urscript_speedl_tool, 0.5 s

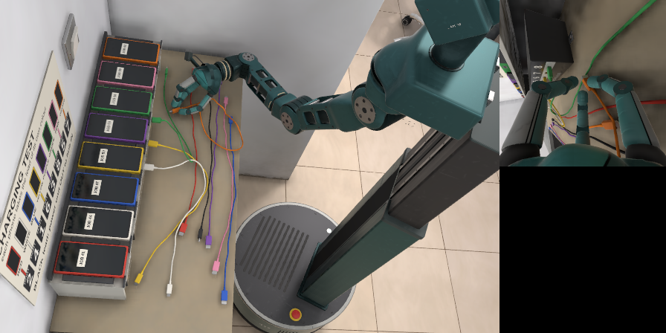R -14 1200 844, -67 52 -53, 55 83 10, 18, tips 0 -17 153, 15 9 152, -15 9 152. Base. Camera 1228, 15 87 47, 99 -17 0

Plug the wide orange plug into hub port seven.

speedl(in_tool([0.006, -0.010, -0.007, 0.00, 0.00, 0.00]), a=5)
rq_move(235)
set_thumb([0.000, 0.008, -0.003])
set_index([-0.008, -0.006, -0.004])
set_middle([0.009, -0.005, -0.004])
set_base([0.000, 0.000, 0.000])
